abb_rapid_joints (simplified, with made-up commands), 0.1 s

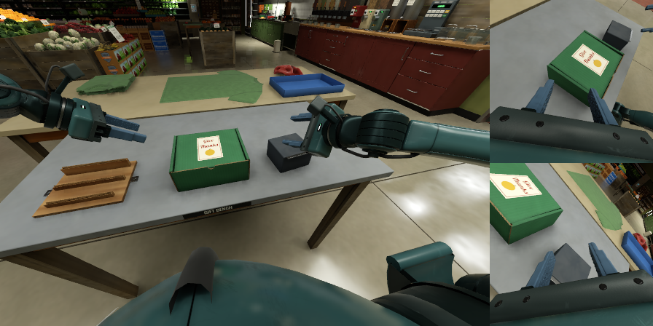R joints 102 83 -101 139 -139 45 7, 466 -233 169, 84 29 -45, 54 -45 71, 59. L joints 114 59 -112 99 -48 45 -41, 532 178 181, 33 -69 -64, -90 -43 0, 60. Torso joints 283. Base. Head -13 43. Camera 110 -18 416, 71 -16 -69, -22 -98 0
T_ROB_R: MoveAbsJ [102.2,82.6,-101.3,139.4,-138.9,44.5,7.2], v10, fine, tool0;
T_ROB_R: g_MoveTo 59.5;
T_ROB_L: MoveAbsJ [114.4,59.4,-111.9,98.9,-47.8,44.8,-40.7], v10, fine, tool0;
T_ROB_L: g_MoveTo 60.3;
Set_torso [283.0];
Set_base [0.0,0.0,0.0];
Set_head [-12.8,43.2];

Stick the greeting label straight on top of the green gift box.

T_ROB_R: MoveAbsJ [102.2,82.6,-101.3,139.4,-138.8,44.6,7.1], v10, fine, tool0;
T_ROB_L: MoveAbsJ [115.2,60.4,-112.2,97.0,-46.1,47.2,-43.2], v150, fine, tool0;
Set_base [0.1,0.1,0.0];
